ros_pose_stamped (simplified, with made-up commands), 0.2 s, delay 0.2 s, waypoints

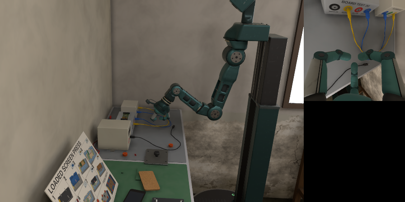R 492 -36 109, 26 -51 -82, -62 -74 26, 21, tips 0 -18 137, 16 9 137, -16 9 137. Base. Camera 441 1624 791, 5 -94 -33, -100 -6 3
pose: {position: {x: 0.4921, y: -0.0359, z: 0.1095}, orientation: {x: 0.908, y: -0.292, z: 0.211, w: 0.212}}
gripper: {position: 0.0208}
thumb: {thumb_x: 0.0000, thumb_y: -0.0184, thumb_z: 0.1367}
index: {index_x: 0.0163, index_y: 0.0094, index_z: 0.1366}
middle: {middle_x: -0.0164, middle_y: 0.0095, middle_z: 0.1365}
base: {forward: 0.0000, left: 0.0000, turn_left: 0.000}

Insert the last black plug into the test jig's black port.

pose: {position: {x: 0.4390, y: -0.0842, z: 0.0745}, orientation: {x: 0.832, y: -0.473, z: 0.152, w: 0.247}}
gripper: {position: 0.0210}
thumb: {thumb_x: 0.0000, thumb_y: -0.0183, thumb_z: 0.1367}
index: {index_x: 0.0158, index_y: 0.0092, index_z: 0.1364}
middle: {middle_x: -0.0168, middle_y: 0.0098, middle_z: 0.1365}
base: {forward: 0.0003, left: 0.0000, turn_left: 0.001}
